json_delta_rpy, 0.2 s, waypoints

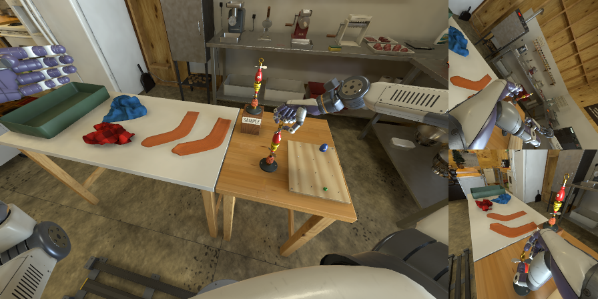R 510 -335 1018, -11 57 -81, 98 21 1, 16, tips 17 26 106, 17 69 107, 7 44 74, -10 40 66, -21 39 59. L 479 182 1299, -4 -100 7, -98 5 20, 96, tips 15 12 123, 21 -106 124, 4 -106 125, -13 -107 122, -28 -104 102. Camera 127 -22 1387, 66 -19 -73, -27 -96 0

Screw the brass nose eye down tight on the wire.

{"right": {"position": {"x": 0.7, "y": 0.0, "z": 3.4}, "rotation": {"roll": -12.3, "pitch": -2.6, "yaw": 18.4}, "grip": 0.17, "thumb": {"thumb_x": -0.1, "thumb_y": 0.0, "thumb_z": 0.0}, "index": {"index_x": -0.4, "index_y": 0.2, "index_z": -0.1}, "middle": {"middle_x": 0.0, "middle_y": 0.0, "middle_z": -0.6}, "ring": {"ring_x": -0.1, "ring_y": 0.2, "ring_z": -0.7}, "little": {"little_x": 0.3, "little_y": 0.1, "little_z": 0.1}}, "left": {"position": {"x": 0.4, "y": -0.1, "z": -0.1}}}
